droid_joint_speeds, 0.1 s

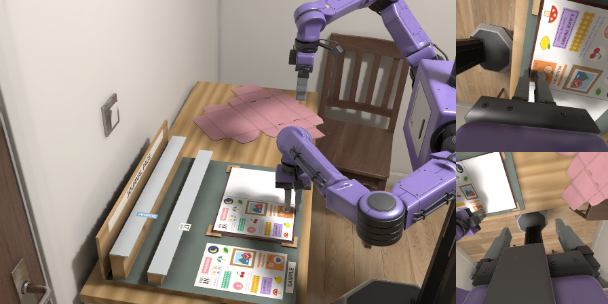R joints 143 24 58 95 106 101 -156, 459 -80 285, 0 0 -100, 0 -100 0, 94. L joints 79 51 95 112 50 112 114, 447 179 48, -7 1 -100, 100 0 -7, 16. Torso joints 725. Base. Camera 455 1256 919, 14 -82 -55, -98 -18 2

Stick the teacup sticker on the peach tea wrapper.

[-0.01, -0.01, 0.00, -0.01, 0.00, 0.00, 0.00, 0.00, -0.04, -0.01, -0.01, -0.02, -0.01, -0.04, 0.01, 0.83, 0.000, 0.000, 0.000, 0.00]
